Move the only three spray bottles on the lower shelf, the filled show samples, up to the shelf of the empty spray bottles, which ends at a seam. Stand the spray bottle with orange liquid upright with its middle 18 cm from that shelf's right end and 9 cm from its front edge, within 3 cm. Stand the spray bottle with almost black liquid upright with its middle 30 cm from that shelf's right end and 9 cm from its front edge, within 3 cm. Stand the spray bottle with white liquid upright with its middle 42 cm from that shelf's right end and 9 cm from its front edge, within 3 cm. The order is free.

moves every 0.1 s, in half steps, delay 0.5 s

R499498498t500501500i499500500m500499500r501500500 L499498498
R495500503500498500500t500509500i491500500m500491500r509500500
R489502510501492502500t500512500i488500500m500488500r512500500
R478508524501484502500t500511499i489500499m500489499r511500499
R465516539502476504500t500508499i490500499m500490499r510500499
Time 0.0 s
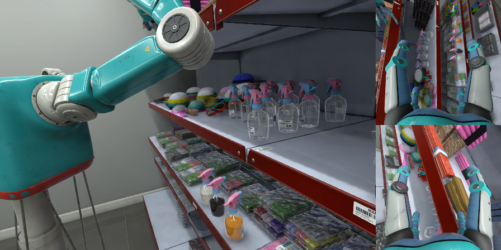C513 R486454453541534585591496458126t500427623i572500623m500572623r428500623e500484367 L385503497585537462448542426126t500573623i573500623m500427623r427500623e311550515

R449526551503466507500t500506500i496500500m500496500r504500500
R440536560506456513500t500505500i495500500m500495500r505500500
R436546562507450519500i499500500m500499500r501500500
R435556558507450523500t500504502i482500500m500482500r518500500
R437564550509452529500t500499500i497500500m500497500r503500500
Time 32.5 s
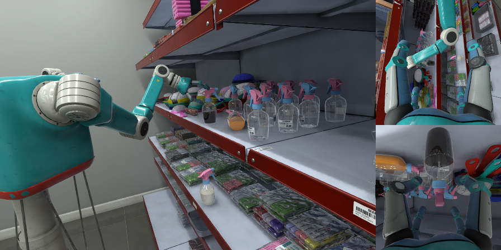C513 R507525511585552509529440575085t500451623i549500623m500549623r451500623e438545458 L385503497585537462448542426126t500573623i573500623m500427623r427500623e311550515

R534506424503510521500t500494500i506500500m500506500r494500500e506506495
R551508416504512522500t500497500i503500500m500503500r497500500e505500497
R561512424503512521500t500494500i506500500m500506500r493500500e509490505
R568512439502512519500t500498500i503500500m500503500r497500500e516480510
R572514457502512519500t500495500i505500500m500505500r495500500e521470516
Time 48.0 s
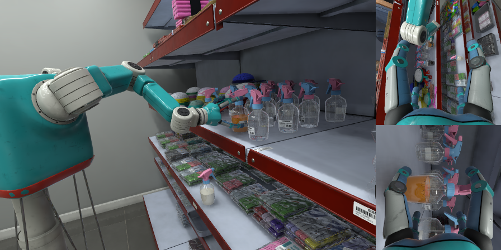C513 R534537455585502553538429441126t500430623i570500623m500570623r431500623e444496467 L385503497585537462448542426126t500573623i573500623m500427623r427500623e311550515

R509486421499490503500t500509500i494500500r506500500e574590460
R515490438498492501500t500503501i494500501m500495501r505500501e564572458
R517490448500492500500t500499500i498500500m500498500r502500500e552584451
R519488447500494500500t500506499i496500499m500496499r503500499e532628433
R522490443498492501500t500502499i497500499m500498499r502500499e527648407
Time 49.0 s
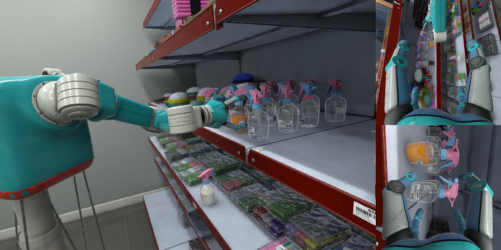C513 R534532420570509570554429455098t500444623i555500623m500556623r444500623e466546447 L385503497585537462448542426126t500573623i573500623m500427623r427500623e311550515

Rt500501500i499500500m500499500r501500500
Rt500503500i494500500m500494500r506500500
Rt500501500i502500500m500502500r499500500
hold
R500498500
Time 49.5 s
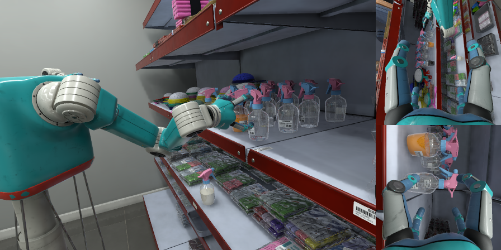C513 R536532416569509572555429456090t500447623i550500623m500550623r449500623e469556437 L385503497585537462448542426126t500573623i573500623m500427623r427500623e311550515

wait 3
Re490522485
Re480548463
R499496498e475560448
Re474558441
Re474554437
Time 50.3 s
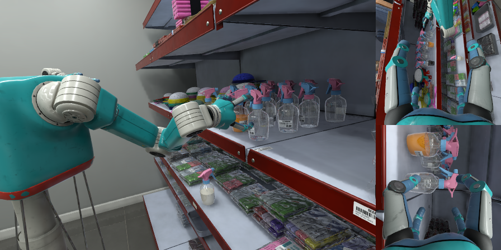C513 R535532416569509572555429456090t500448623i551500623m500552623r448500623e469556437 L385503497585537462448542426126t500573623i573500623m500427623r427500623e311550515

R498496501501498497500e474552432
Re477548429
Re477542424
R499496498e478536422
Re479530419
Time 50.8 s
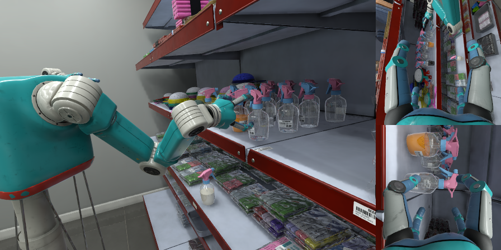C513 R536532416569510571555429456090t500448623i551500623m500552623r448500623e463570423 L385503497585537462448542426126t500573623i573500623m500427623r427500623e311550515

R497496499e482524420
Re488514448
R500498500
hold
hold
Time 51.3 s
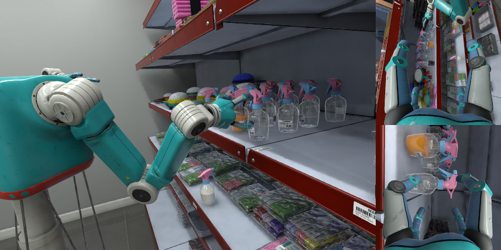C513 R536532416569509572555429456090t500448623i551500623m500552623r448500623e457581402 L385503497585537462448542426126t500573623i573500623m500427623r427500623e311550515

hold
R496498506497500499500
R492500520493500499500
R488502539484500499500
R484504559477502498500
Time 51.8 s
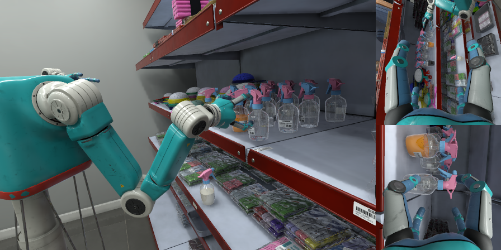C513 R536532416569509572555429456090t500448623i551500623m500552623r448500623e456583396 L385503497585537462448542426126t500573623i573500623m500427623r427500623e311550515

R478506579472504498500
R474506590468502498500
R471502592466502499500
R468500591467504496500e495486554
R468494582468502493500e496486551
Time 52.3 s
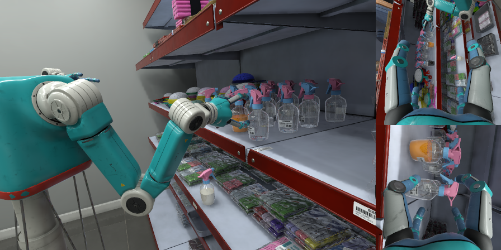C513 R533533425570516570554424464090t500448623i551500623m500552623r448500623e455583399 L385503496585537462448542426126t500573623i573500623m500427623r427500623e311550515

R469490570468502493500
R471488560467502491500
R470488559466502490500
R467484560466502490500
R464480559466502490500
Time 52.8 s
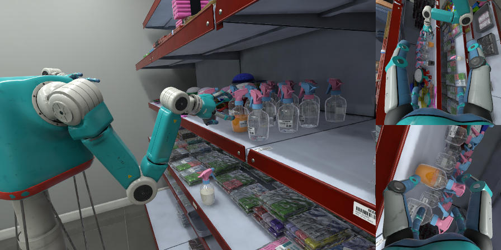C513 R525535450572534560550414488090t500448623i551500623m500552623r448500623e453580412 L385503497585537462448542426126t500573623i573500623m500427623r427500623e311550515

R466480558466502490500
R466480558468502489500
R463480558468502489500e504470545
R463480558466502490500e480468556
R464480559466502490500e461468563
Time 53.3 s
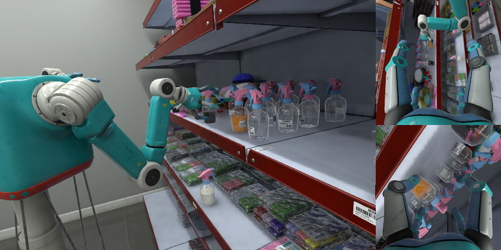C513 R516532466577544546541410517090t500448623i551500623m500552623r448500623e456575422 L385503497585537462448542426126t500573623i573500623m500427623r427500623e311550515

R464480559466502490500e454468562
R466480558466502490500e450468557
R470482559468502489500e450466553
R479482563470500492500e453462549
R487484566471500496500e470454548
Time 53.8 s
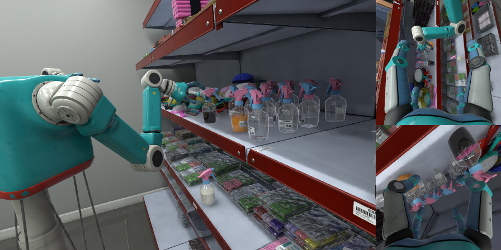C513 R506526484584547528531417547090t500448623i551500623m500552623r448500623e454566436 L385503497585537462448542426126t500573623i573500623m500427623r427500623e311550515

R497488568476500500500
R506492564480500505500
R509492547487500506500
R506494526494500505500
R503496510
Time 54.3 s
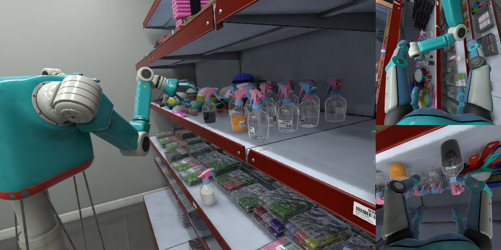C513 R500522502587547513526433569090t500448623i551500623m500552623r448500623e442555450 L385503497585537462448542426126t500573623i573500623m500427623r427500623e311550515

hold
hold
hold
hold
R505498497t500501500i499500500m500499500r501500500
